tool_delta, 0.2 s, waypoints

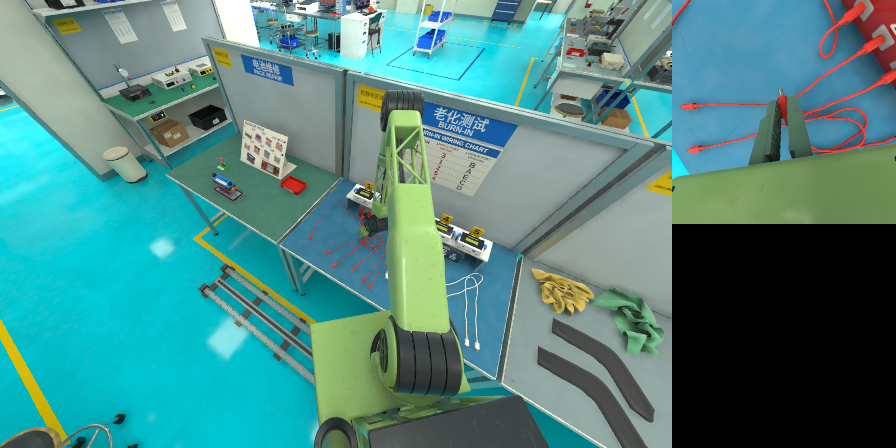R 133 1014 734, -30 87 39, 80 1 60, 10. Base. Head -10 52. Camera 1088, 0 79 62, 100 0 0

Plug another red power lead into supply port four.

R499534503484500526490 B500500500
